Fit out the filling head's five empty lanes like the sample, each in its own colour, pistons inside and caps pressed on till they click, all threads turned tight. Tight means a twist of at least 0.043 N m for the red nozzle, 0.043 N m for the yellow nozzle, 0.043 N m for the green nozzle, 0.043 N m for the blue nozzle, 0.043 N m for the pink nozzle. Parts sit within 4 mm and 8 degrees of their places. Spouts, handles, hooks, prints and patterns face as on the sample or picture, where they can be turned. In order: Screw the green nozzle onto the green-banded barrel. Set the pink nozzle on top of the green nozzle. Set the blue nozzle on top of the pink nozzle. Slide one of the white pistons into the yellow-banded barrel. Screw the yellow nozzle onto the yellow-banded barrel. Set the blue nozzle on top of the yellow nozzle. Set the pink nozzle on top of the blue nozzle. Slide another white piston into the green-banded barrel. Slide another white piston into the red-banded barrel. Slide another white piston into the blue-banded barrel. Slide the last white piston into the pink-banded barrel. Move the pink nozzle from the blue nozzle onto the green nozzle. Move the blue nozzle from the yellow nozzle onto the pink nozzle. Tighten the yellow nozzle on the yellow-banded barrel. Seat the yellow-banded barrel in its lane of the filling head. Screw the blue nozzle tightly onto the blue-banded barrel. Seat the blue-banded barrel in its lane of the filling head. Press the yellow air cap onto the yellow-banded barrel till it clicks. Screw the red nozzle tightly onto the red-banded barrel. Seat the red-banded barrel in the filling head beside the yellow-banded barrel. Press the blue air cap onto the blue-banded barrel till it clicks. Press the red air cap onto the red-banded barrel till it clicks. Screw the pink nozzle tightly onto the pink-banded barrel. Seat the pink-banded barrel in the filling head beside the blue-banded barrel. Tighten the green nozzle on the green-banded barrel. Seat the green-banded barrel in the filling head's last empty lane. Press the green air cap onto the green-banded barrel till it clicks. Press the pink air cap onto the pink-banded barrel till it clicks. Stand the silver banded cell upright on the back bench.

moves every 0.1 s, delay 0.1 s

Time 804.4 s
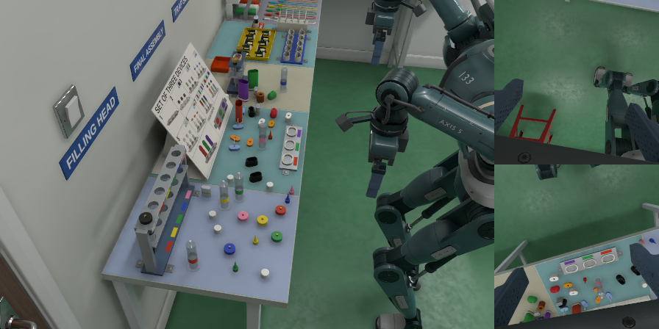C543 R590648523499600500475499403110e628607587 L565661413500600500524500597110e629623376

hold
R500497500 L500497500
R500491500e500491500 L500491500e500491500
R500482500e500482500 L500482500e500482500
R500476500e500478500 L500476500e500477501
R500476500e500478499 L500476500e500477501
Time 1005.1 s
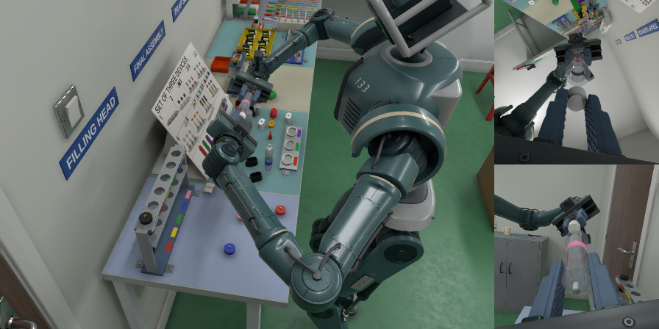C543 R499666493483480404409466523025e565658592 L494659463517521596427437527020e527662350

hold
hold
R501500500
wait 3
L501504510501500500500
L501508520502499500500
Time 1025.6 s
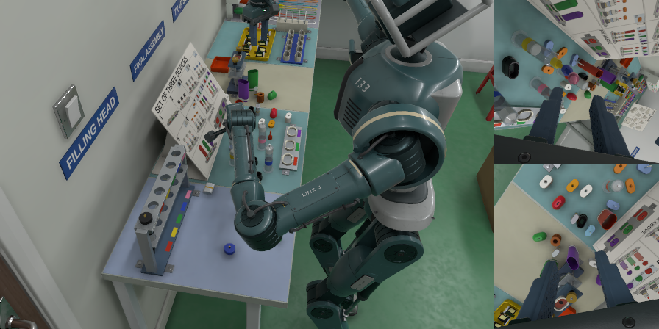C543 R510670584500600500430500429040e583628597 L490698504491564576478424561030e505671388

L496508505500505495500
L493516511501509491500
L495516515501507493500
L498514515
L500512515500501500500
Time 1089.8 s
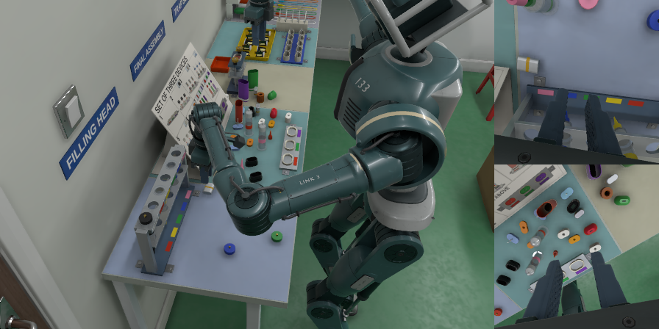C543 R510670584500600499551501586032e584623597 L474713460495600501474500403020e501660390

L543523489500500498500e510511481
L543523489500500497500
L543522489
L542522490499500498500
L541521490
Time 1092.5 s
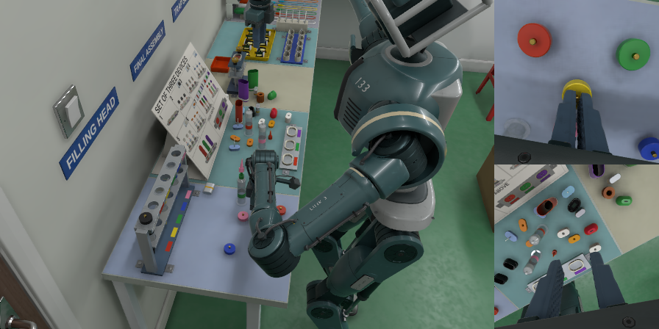C543 R511673582500600500546500589029e584624597 L510740451500600500475500403004e512676377

R507539479500482500500 L469470496
R507542478499480500500 L462470495
R507541477499480500500 L460470494
R507541478500481501500 L459471494
R507541478500481500500 L459471494
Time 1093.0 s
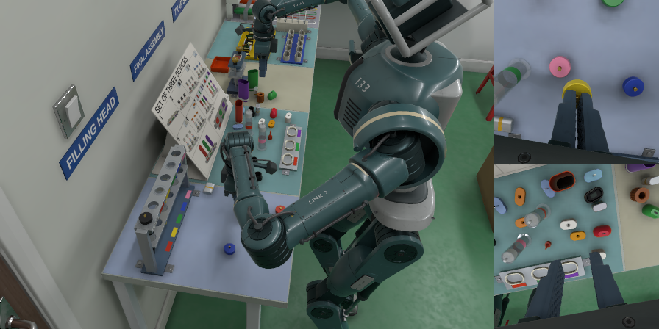C543 R514695571500600500513500599029e584630598 L491723449500600500475500403004e508667376

R507541478499480500500 L459471495
R507541478499481500500e490515500 L460471495
R508542477500481500500 L460471494
R507541478500481501500 L460471495
R507540478499481501500 L459471494
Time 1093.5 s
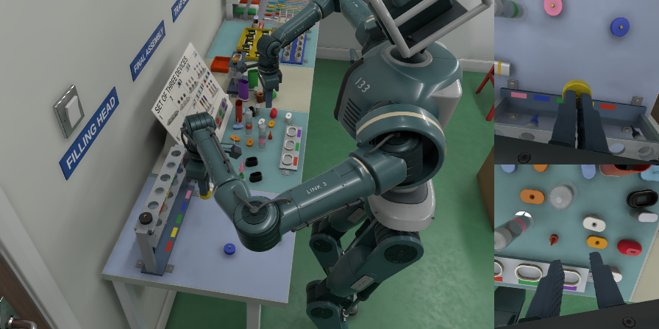C543 R518720557500600500472500596029e575637597 L467706446500600500475500403004e503656380

R507539479499481500500e481515496 L459470494
R506532483500485500500e484515495 L460471495e491480518
R504522488500489500500 L461472495e491479521
R502512494 L467476496e493483520
L477484497e494488517
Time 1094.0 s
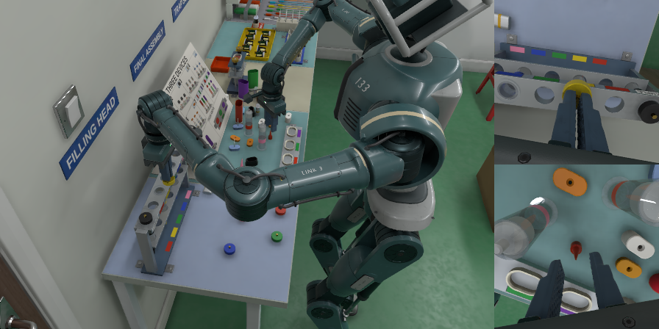C543 R521735549501600500449501586029e568643595 L447692443501600500475500403004e499647389

R500500500500500500500 L487491498
L496497499500500500500
hold
hold
L500511501500500501500
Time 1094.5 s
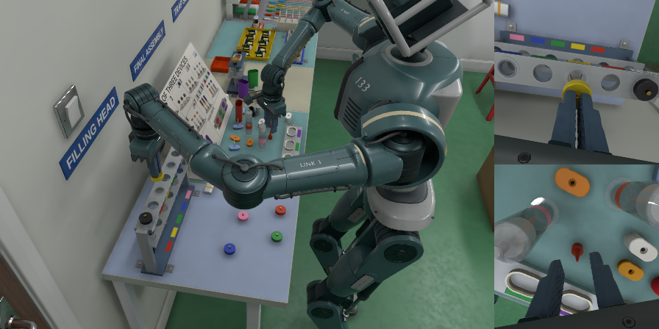C543 R521736549501600500449501586029e567643594 L442689443501600500475500403004e497644393

L499522501
L499523500
L499519500500501501500
L500516500
L500515500
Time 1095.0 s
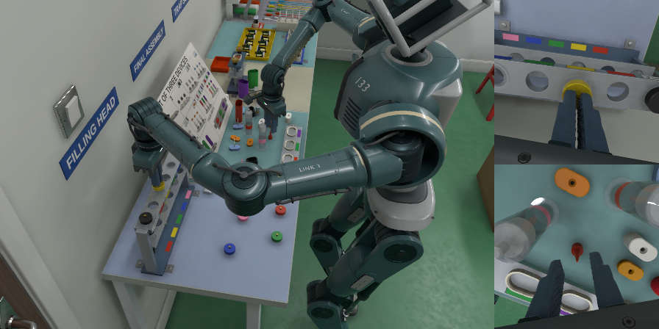C543 R521736549501600500449501586029e567643594 L442698443499600500474499403004e498648393

L500514501
L501515500
L500520501
L500523500
L500523500
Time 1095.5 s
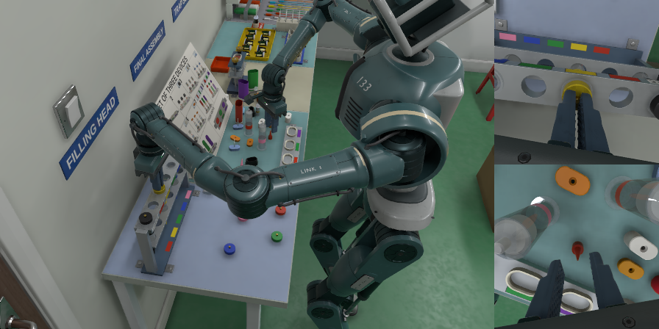C543 R521735549500600500449500586029e567643594 L442701443498600500474500403005e498650393

L500522500
L500515500
L500506500
L501498501499500499500
L501492501
L500491501
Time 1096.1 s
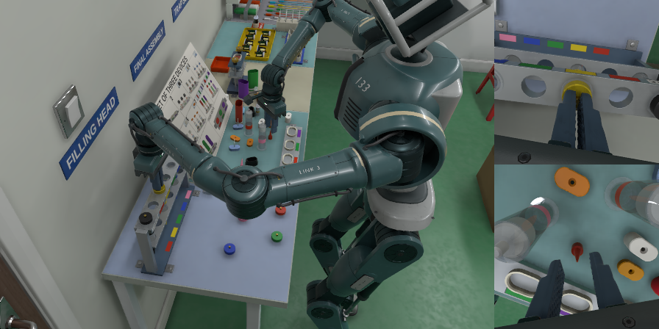C543 R521736549501600500449501586029e567643594 L442701443499600500474499403005e498650393

hold
R500500500
hold
hold
L500504500
L500507500500500500516
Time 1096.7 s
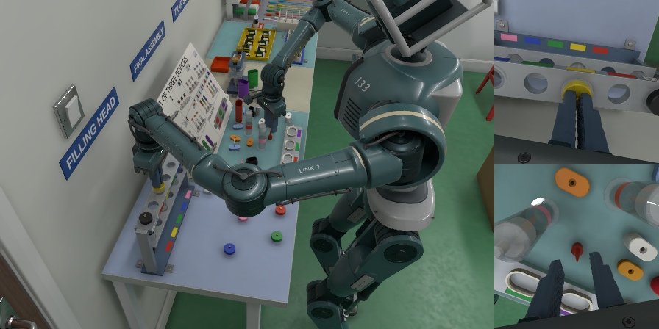C543 R521735549501600500449501586029e567643594 L442699443499600499474499403005e498649393

L500506500
hold
L500501500
hold
L500500500
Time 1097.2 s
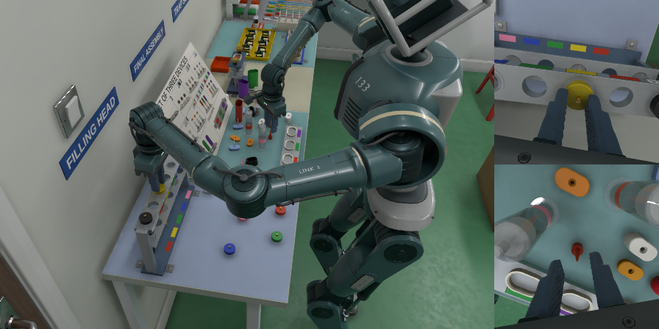C543 R521735549501600500449501586029e567643594 L442701443499600499474499403021e498650393

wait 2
R500508500
R500516500500500501500
R500518501
R500517501
R500515500
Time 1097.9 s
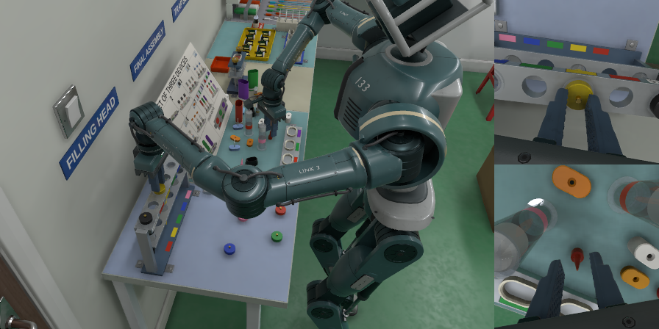C543 R521741549500600500449500586029e565645594 L442701443499600499474499403021e498650393

R500512500500500500481
R500507500
hold
hold
hold
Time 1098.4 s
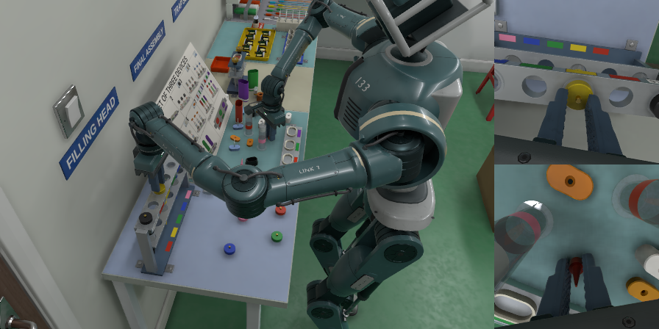C543 R521746549500600500449500586014e564647593 L442701443499600499474499403021e498650393

R500500500500500500495
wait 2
R499487500 L500488500501497500500e499491498
R498473500 L501476501503492499500
R497462501 L502474501506482498500
R494456502e511482505 L503478502509471497500
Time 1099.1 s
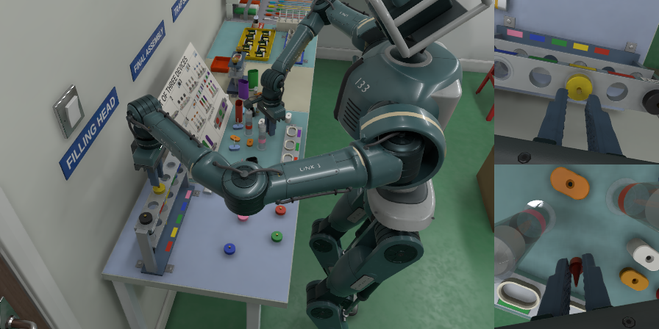C543 R520738549500600500449500586014e566645594 L442694443500600503483502401021e498647392

R490453504 L503478503511462494500
R485455506 L503477504513458491500
R476461509 L503476504513455489500
R468469512 L503475504513455487500
R469480511 L503476504513456484500
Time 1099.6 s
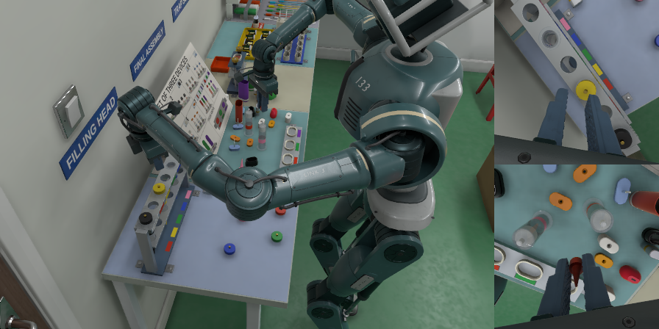C543 R509713554500600499449501586014e568636595 L444680445504596529565519426021e499646386

R475489509 L504476503512457481500
R485495506 L505476504511457478500e503497491
Re498496499 L508479505511458476534
L512484505511459474500
L516489505511461472500
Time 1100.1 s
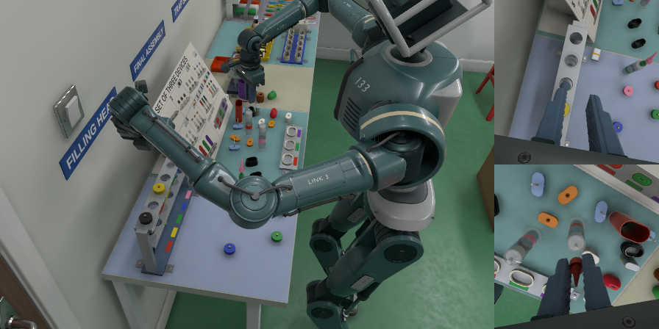C543 R502710557500600499449500586014e565635593 L446669448509585551599495491027e501646382

L520495505510463469500
R500500500 L523499506510465467500
L524500507509466465500e516515476
L525500506509468464500e517513476
L525500506509470462500e517512478
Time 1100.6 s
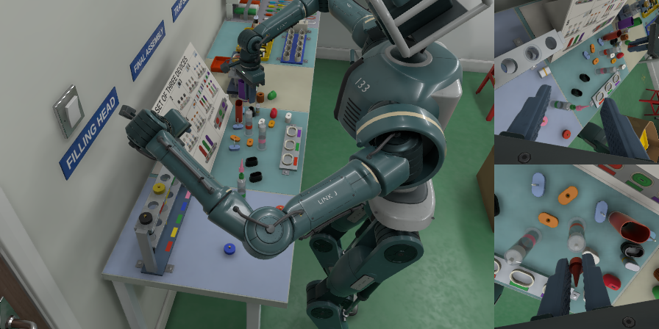C543 R502710556500600499449500586014e565634593 L458666451513567573563438546055e507654371

L525500506508473461500
L525500506508475459500
L525499505508477457500
L525499505507479456500
L524499505507481455500
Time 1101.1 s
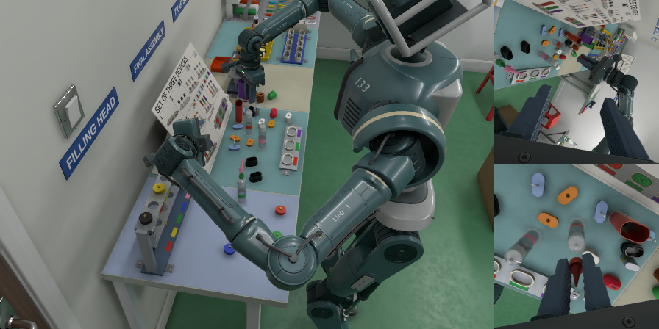C543 R502710556500600499449500586014e565634593 L472666454516544589477415546055e517660359

L524499505507484454500e518503484
L524499505507487454500e517500485
L525499505507489453500
L524499504506492453500e517508490
L521499503506495457500e516516495
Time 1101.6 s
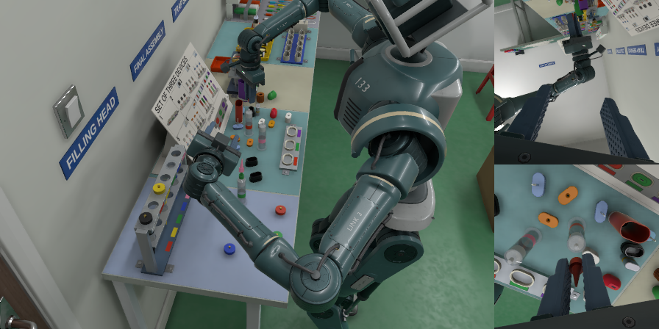C543 R502710556500600499449500586014e565634593 L485665456517517597409465522055e527662350

L518499503505497464500e515520498
L514499502504499473500e512518500
L509499501503500482500e508513501
L505500501501500491500e504507501
hold
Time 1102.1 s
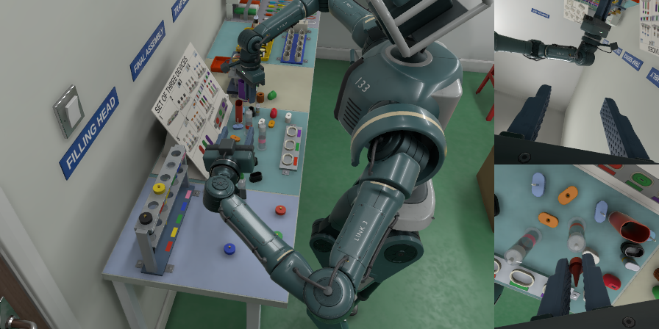C543 R502710556500600500449500586014e565634593 L493665457517500599403516517055e535671349

L500500500500500500500
hold
R500501500
R498506499
R497512499500501500500
R498513499
R499511499
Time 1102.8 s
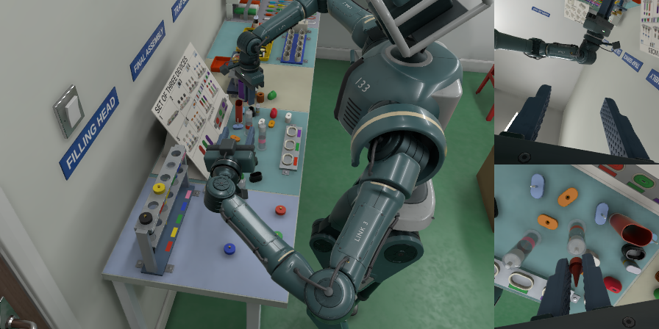C543 R502712556500600500450500586014e563635593 L493665457517500599403517517055e535671349

R500511500
R500511500
R500510500
R500509500
R500505500
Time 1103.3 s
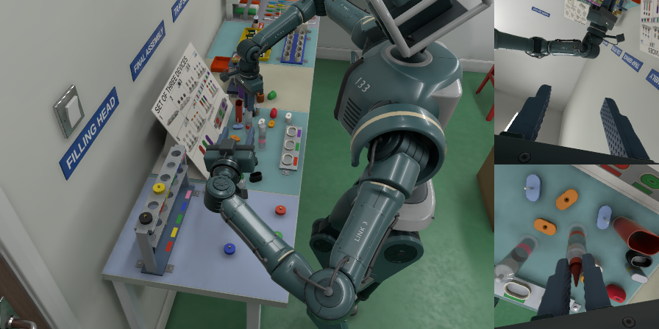C543 R501719556500600500450500587014e562637592 L493665457517500599403517517055e535671349

R500504500
hold
hold
R500504500500511500500
R500504500500525500500
R500504500500537500500e500499500
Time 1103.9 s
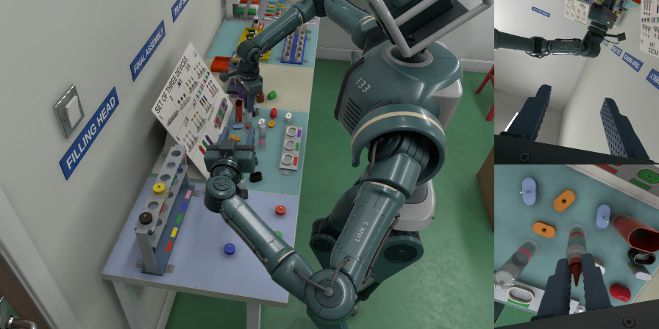C543 R501719556500600500461500592014e562638592 L493665457517500599403517517055e535671349

R501504500500546500500e500498500
R500504500500550500500
R500504500500551500500
R501504500500551500500
R501504500500549499500
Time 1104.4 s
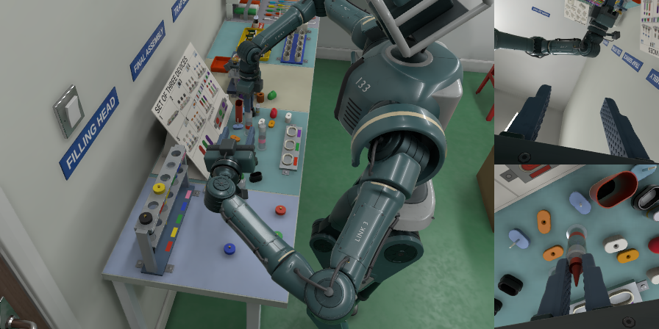C543 R501719556499600500554501584014e562638592 L493665457517500599403517517055e535671349

R500504501500541499500e498499499
R501504500500531499500
R501504500500517500500
hold
hold
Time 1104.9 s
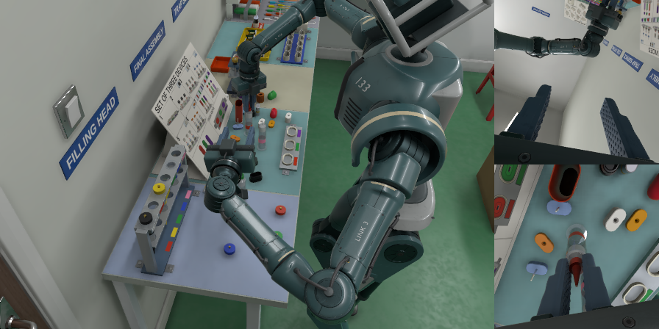C543 R501719556499600500586501551014e562638592 L493665457517500599403517517055e535671349

R500492500
R500481497498497500500
R499476489493489502500
R500478480487481503500
R499478472482473507500
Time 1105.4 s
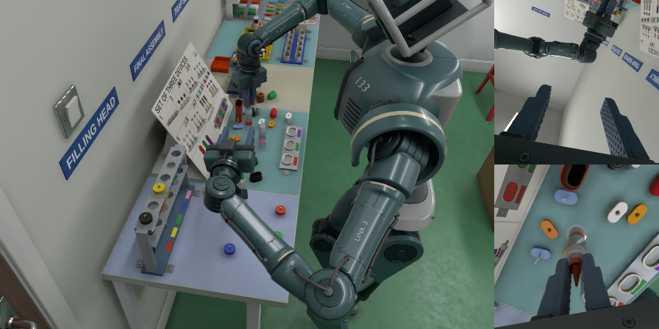C543 R501710551498599489577509563014e565636594 L493665457517500599403517517055e535671349

R498477466478468511500
R498475462476465515500
R499473460476464519500
R499473461477466523500
R499472461477468526500
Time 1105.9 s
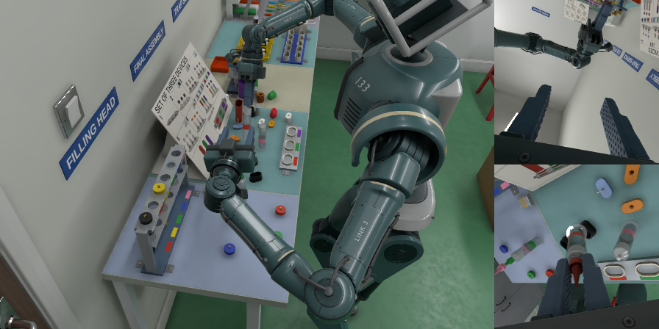C543 R500698533490586449524551583014e571639596 L493665457517500599403517517055e535671349

R499472462478470530500
R499471462478473533500
R499470463478476535500e502513500
R499470464478479537500e499514499
R499470464479483540500
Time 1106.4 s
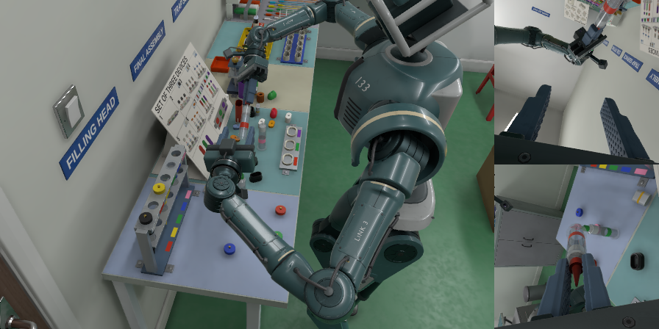C543 R500682512484549414447569549014e573645596 L493665457517500599403517517055e535671349

R499470465480487540500
R499472470482491537500
R500477475484495532500
R500483481488498525500
R500489488492499516500
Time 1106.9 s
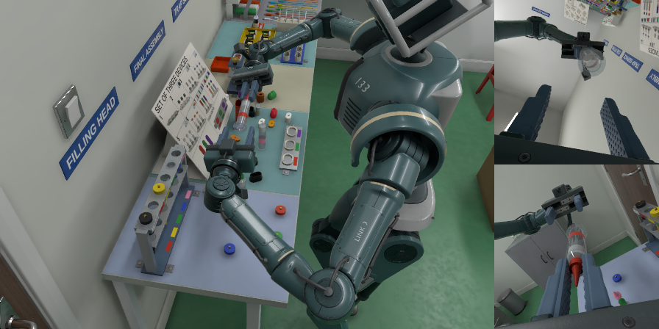C543 R499667495482506402406528519014e570658593 L493665457517500599403517517055e535671349

R500494494496499508500
R500498498499500503500
hold
hold
L499503511499500500496
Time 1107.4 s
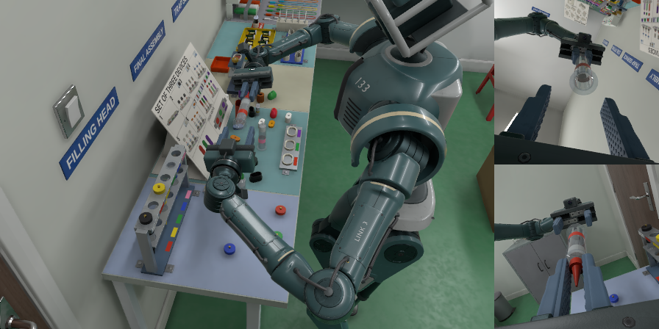C543 R499665493482500402403518517014e569663592 L493665457517500599403517517055e535671349

L498506520499499500500e491514514
L499505522e492516515
L501502518500499500476
L501500510
hold
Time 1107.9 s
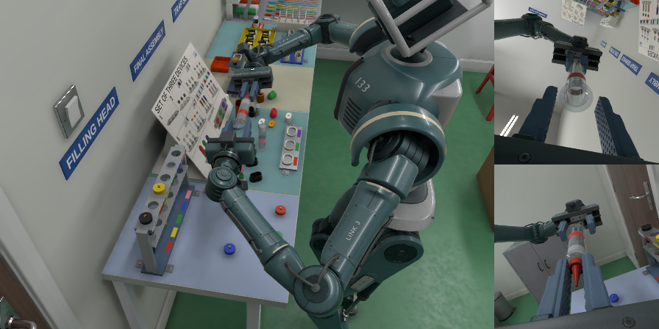C543 R499665493483500402403518517014e569662592 L493667466516500599403517516037e531676354

L500500500
hold
L500500500500500500492
R500500500500499498500 L500500500500500502500
R500500500498499489500 L500501500501500511500
R500500499496500477500 L500501500503500523500
R501500499494500465500 L500500500506500535500
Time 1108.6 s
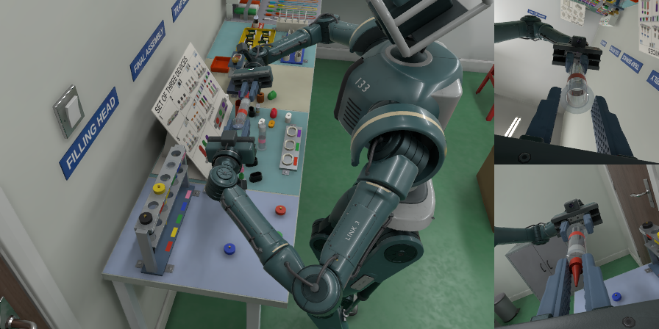C543 R499665493483500401405525517014e569662592 L493667467516501599402510516034e531677355

R501500500493500457500 L500500501507500544500
R501500500492499453500e497486503 L499500501508500548500
R500500500492499452500 L499500501508500548500
R500500499492499452500 L499500500508500548500e504513509
R501500499492500452500 L500500500508500548500
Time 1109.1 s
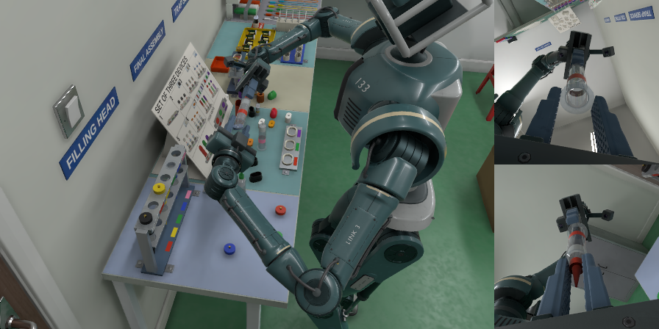C543 R499665493482499402452587508014e568656593 L493667467516501599426435513034e533685359

R501500500493500451500 L500500500509500548500
R500500500493499452500 L500500501509500548500
R500500500493499452500 L499500501508500549500
R500500500493500451500 L499499500508500549500e503511511
R500500499493500451500 L500500500508500548500
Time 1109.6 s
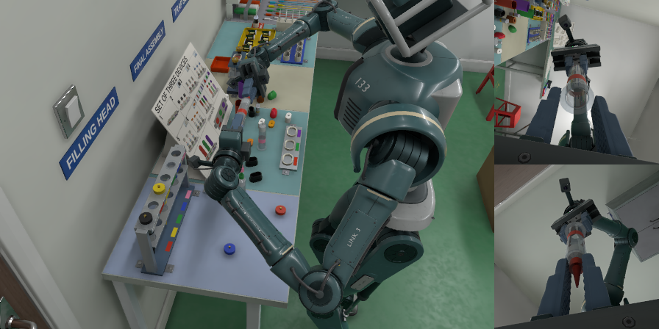C543 R499665493482499402540591492014e566651593 L493667467516501599507400500034e536693366

R500501499493499452500e495485500 L500500500507500548500
R500500500493499452500 L499500500507500549500
R500500500493500452500 L499500501508500549500
R501500500492500452500 L499500500508500548500
R501500499492500451500 L500500500508500548500
